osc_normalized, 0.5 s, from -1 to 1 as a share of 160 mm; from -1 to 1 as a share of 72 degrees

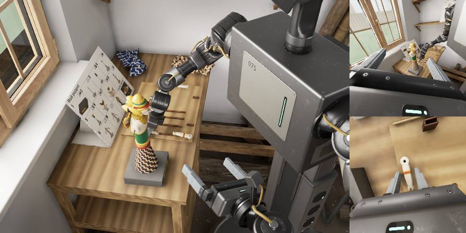R 295 -545 766, 27 -21 -94, -58 -81 1, 37. L 379 128 1304, 7 -100 -7, -92 -4 -39, 110. Base. Camera 641 552 1941, -29 -66 -69, -90 44 -5

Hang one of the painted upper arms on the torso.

[0.002, 0.000, -0.002, 0.000, 0.000, 0.000, 1.00, 0.000, 0.000, 0.000, 0.000, 0.000, 0.000, -1.00, 0.000, 0.000, 0.000]
